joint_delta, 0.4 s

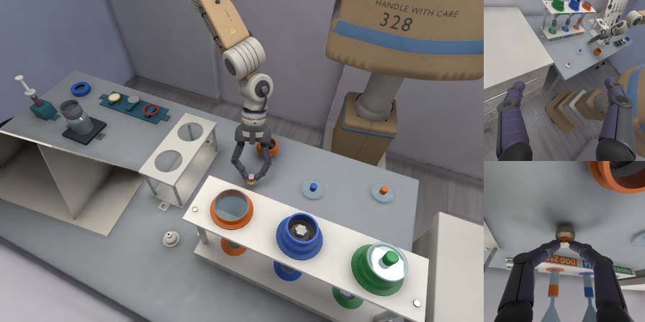R joints 93 59 -121 113 -38 -27 32, 439 -338 43, 49 9 -87, -19 98 0, 13, tips 0 -15 146, 0 15 146. L joints 40 135 -42 131 -7 51 -152, 273 338 358, 40 -68 -61, -63 -69 36, 126, tips 0 75 146, 0 -74 147. Torso joints 641. Base. Camera 859 -237 688, -57 -17 -80, -27 96 -2

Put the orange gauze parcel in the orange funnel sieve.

R598591492595437568426487t500504499i500494497 L501500498501500499499500 B500500500
